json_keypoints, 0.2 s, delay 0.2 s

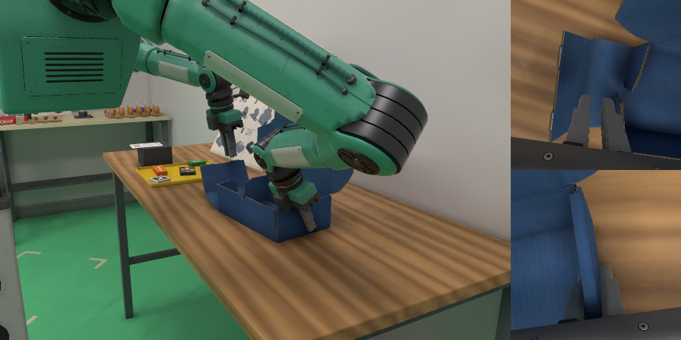R 521 -128 24, 47 1 -88, 3 -100 0, 10. L 497 179 143, 20 2 -98, 2 -100 -1, 12. Base. Camera -101 -846 392, 54 81 -25, 83 -55 0
{"right": {"points": [465.5, -129.0, 130.6, 520.9, -112.5, 24.4, 521.8, -142.8, 24.5]}, "left": {"points": [473.1, 176.8, 260.8, 497.8, 162.5, 143.1, 497.0, 194.9, 143.5]}, "base": [0.0, 0.0, 0.000]}

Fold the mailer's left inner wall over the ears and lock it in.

{"right": {"points": [463.6, -128.7, 108.7, 522.8, -112.7, 4.5, 523.6, -141.9, 4.6]}, "left": {"points": [489.7, 257.9, 244.9, 506.3, 243.0, 125.9, 505.3, 275.4, 126.1]}, "base": [0.0, -0.1, 0.000]}
